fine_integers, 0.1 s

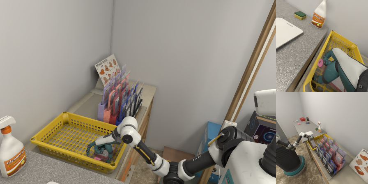R 538 -232 941, 3 21 -98, 100 -4 2, 58, tips 15 5 124, 21 42 64, 4 115 124, -10 38 59, -21 38 54. Base. Camera 339 394 1650, 9 -89 -45, -98 -17 13
53818,-23150,94091,-21657,-20825,-2517,5818,1514,519,12427,2057,4182,6393,435,11493,12400,-1027,3755,5881,-2145,3761,5424,0,0,0

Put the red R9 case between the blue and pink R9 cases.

53817,-22828,93523,-21911,-21269,-1702,5823,1480,435,12425,2050,4182,6407,438,11561,12413,-1019,3778,5909,-2058,3743,5443,-4,1,0
